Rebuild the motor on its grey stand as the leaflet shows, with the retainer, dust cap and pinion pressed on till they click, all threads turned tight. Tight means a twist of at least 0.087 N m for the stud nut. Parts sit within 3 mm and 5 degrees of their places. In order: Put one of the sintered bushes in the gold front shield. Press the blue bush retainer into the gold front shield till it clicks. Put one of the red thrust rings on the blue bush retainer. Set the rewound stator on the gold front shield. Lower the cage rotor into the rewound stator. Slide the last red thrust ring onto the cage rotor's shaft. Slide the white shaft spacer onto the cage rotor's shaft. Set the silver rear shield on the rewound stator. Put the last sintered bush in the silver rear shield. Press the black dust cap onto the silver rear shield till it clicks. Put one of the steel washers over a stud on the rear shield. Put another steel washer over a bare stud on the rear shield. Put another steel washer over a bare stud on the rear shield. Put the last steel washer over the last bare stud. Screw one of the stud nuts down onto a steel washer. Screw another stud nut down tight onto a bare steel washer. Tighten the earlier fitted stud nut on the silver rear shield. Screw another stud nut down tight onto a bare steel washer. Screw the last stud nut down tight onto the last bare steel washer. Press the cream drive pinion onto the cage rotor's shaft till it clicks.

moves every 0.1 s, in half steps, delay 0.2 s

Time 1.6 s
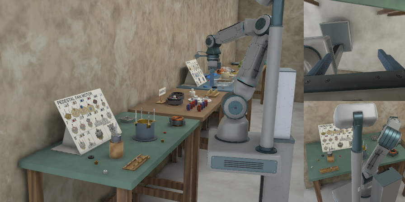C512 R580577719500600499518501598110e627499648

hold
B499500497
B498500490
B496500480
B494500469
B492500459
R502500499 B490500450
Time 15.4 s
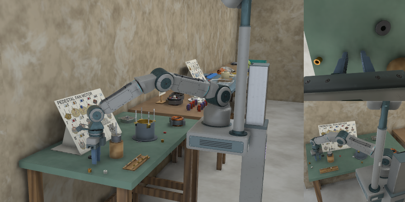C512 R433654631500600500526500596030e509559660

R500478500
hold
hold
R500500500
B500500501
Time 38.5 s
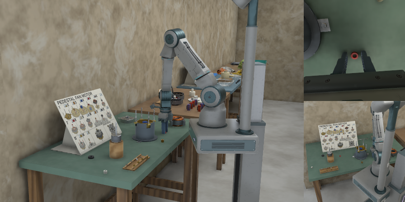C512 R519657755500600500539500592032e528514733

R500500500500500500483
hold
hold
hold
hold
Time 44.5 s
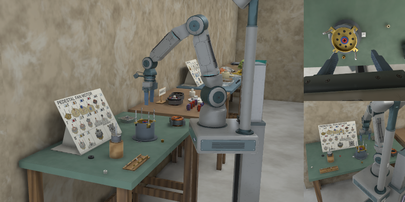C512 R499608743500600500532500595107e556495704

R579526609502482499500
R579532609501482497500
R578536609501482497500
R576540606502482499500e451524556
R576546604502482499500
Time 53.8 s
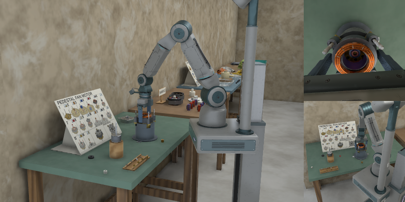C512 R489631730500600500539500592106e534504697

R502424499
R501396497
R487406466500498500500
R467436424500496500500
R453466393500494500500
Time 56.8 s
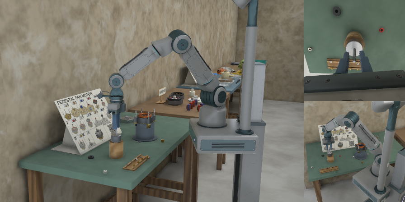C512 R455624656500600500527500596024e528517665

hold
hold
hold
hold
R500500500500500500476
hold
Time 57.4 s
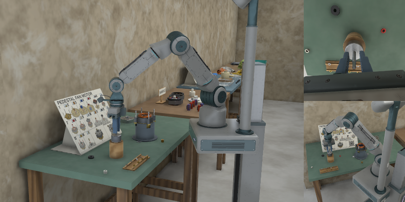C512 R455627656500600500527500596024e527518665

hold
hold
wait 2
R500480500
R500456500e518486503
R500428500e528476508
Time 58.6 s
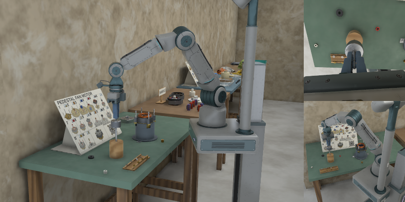C512 R455604656500600500527500596008e535510669

R531432570500504500500
R535450583500506500500
R539462588
R540468592500504500500
R544472595500506500500
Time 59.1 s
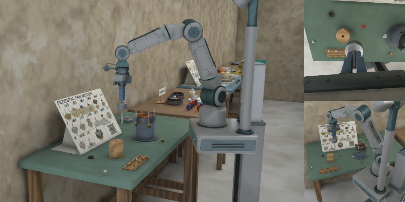C512 R463588674500600500530500596008e547501681

R544476595
R542480596500504500500
R541482594502506499500
R544484595502506499500
R544486595500504500500
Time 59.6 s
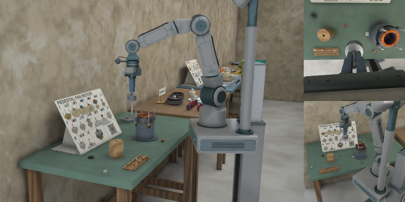C512 R475582699500600500534500594008e558495694

R544490595500504500500
R542492596500506500500
R541498594
R539506586500504500500
R524522553
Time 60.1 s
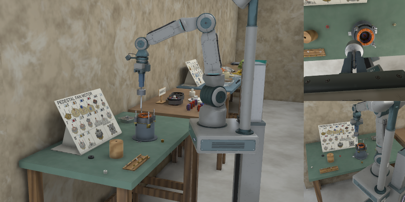C512 R486581723499600500538501593008e567493703

R508534518
R500534500501500497500
R499526498
R500512500
hold
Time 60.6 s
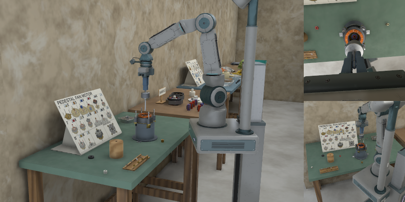C512 R489589730500600500539500592008e565493703

hold
R500520500
R500542500
R500552500
R501548502e467508481
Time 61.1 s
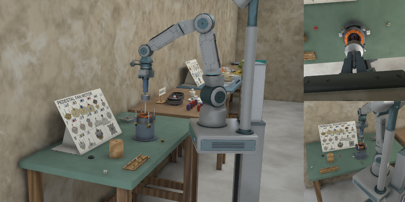C512 R489594730500600500539500592008e562494702

R501536502
R500522500
R500514500
R500516500
R500524500
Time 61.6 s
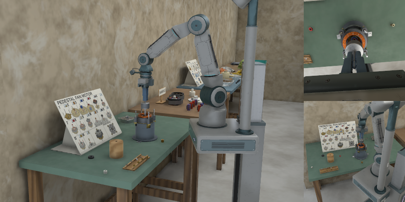C512 R489603730500600500539500592008e555496699

R500530500
R500534500
R500532500
R502524499
R500516500
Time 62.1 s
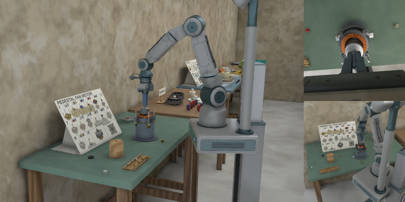C512 R489612730500600500539500592008e549498697

R500514500
R500516500
R500522500
R501528502
R501528502
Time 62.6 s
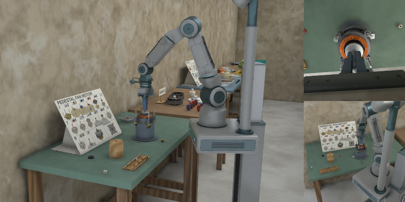C512 R489617730500600500539500592008e545499696

R502520499
R502508499
hold
hold
R500498500500500500500
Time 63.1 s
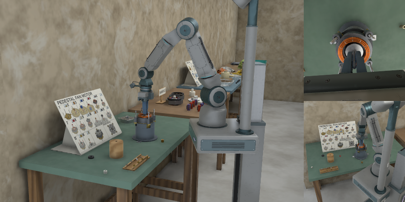C512 R489621730500600500539500592008e542500696

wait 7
R500500500500500500524
hold
hold
hold
R500494500
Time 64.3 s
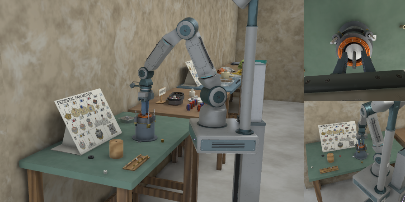C512 R489621730500600500539500592032e542500696

R500476500
R502452499
R503422501
R496408493
R473430462500498500500
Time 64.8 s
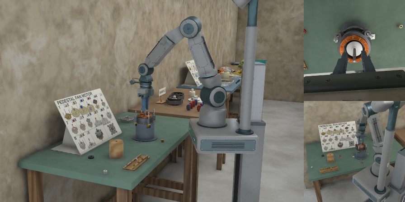C512 R489612730500600500539500592032e550497697

R449468428499494498500
R434510408499492498500
R432538406500492500500
R435556410500492500500
R438564413500492500500
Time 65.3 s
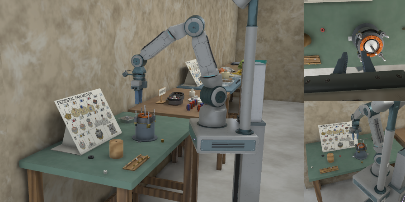C512 R477606713500600500534500594032e547499692

R441574416500494500500
R446582423499494503500e430552447
R450590430499494503500
R455596439498494501500
R464600453
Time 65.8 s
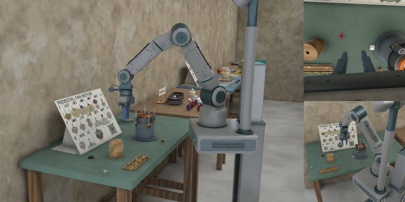C512 R462626693500600500529500596032e528511678

R474598466
R485582480501498502500
R493560492
R499532498
hold
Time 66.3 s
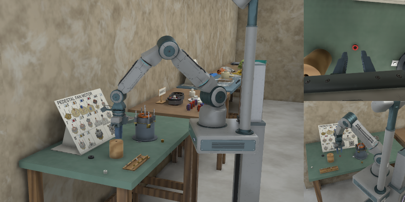C512 R455648684500600501527499596032e515525673

hold
hold
R499518504
R500536506
R502540506
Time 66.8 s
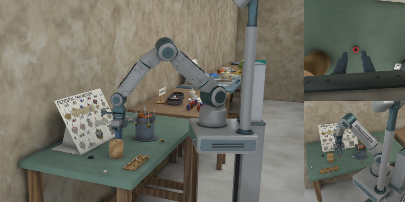C512 R455650685500600500527500596032e513526673

R501532502
R501518502
hold
hold
R502500499
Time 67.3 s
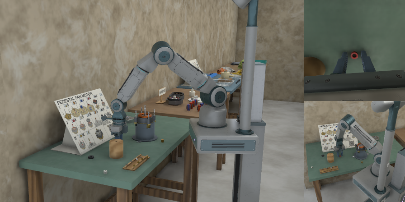C512 R456657686500600500527500596032e510530673

R500500500500500500483
R500500500
hold
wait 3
R500486500
R500470500
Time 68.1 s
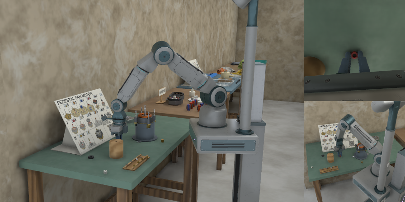C512 R456657685500600500527500596016e510530673

R504440505
R511416513
R520398529500502500500e557438515
R531392545500504500500e566434523
R542396558500506500500e570434534
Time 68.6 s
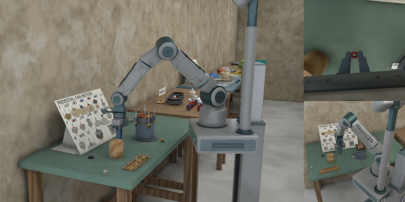C512 R457643687500600500527500596016e519519675

R549402568499506498500e570438542
R554412575499506498500
R556418581500506500500
R562426587502508499500
R565434590501508497500
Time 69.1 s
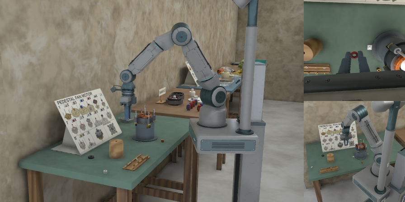C512 R469618704499600499532501595016e538503686

R563444589501508497500
R559456586502506499500
R550478570500506500500
R537496549
R517504526501502497500
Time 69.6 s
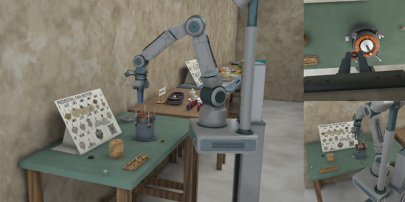C512 R486603726499600500537500593016e555496698

R505502509
hold
hold
R501512502
R499522503
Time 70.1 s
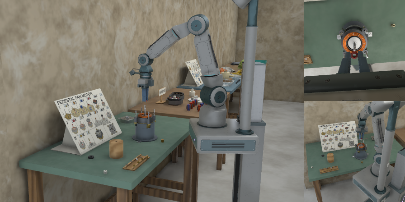C512 R489603730500600500539500592016e556495699

R498524501
R499520498
R502520499
R500522500
R498534501
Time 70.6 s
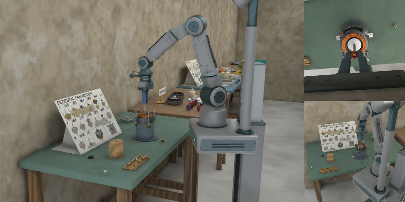C512 R489608730500600500539500592016e551497698

R500548500
R500556500
R501554502
R500540500e468514492
R500524500
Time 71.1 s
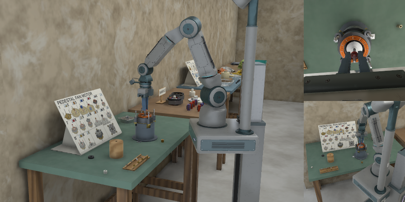C512 R489619730500600500539500592016e542500697

R500510500
hold
R500500500
hold
R500500500500500500511
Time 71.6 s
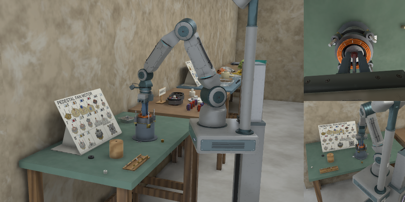C512 R489624731500600500539500592016e539502696

R500500500
hold
hold
R500496500
R500474500
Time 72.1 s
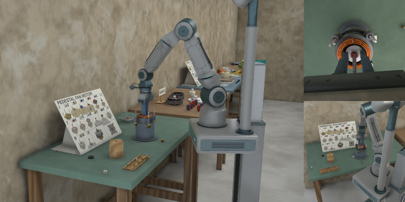C512 R489624730500600500539500592027e539502696

R500444500
R500410500
R499396492
R486426450
R469470405500498500500
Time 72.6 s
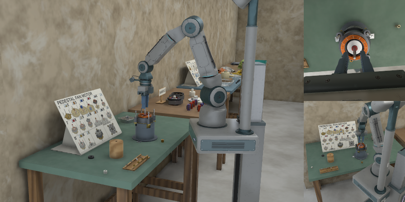C512 R489607730500600500539500592027e552496698

R460504376500496500500
R459516373500496500500
R461522374498496501500
R461524374498496501500e466520442
R461526374498496501500
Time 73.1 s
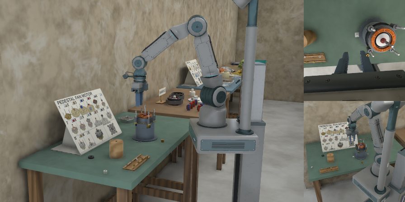C512 R479606701500600500536500593027e551498690

R461528374500496500500
R462530376500496500500
R462532378498496501500
R463534380498496501500
R463536380498496501500
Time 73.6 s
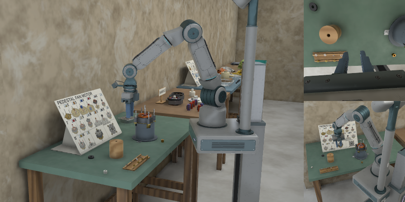C512 R469614668500600501533499594027e541506673

R463540380498496501500e465554431
R463542380498496501500
R464544381
R462546384498496501500
R463552386
